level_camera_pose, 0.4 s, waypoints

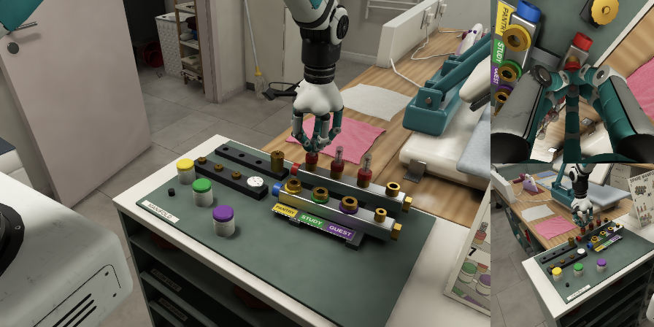R 135 416 680, 0 100 0, 86 0 52, 8, tips 0 -12 146, 12 -4 145, 7 11 145, -7 10 145, -11 -3 145. Base. Camera 538, -2 56 83, 100 3 0
R534604420500600500586500552008t500500500i500500500m500500500r500500500l500500500 B500500500

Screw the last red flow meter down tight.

R534604420500600500595500468014t500523484i472509477m484475477r517477479l527508479
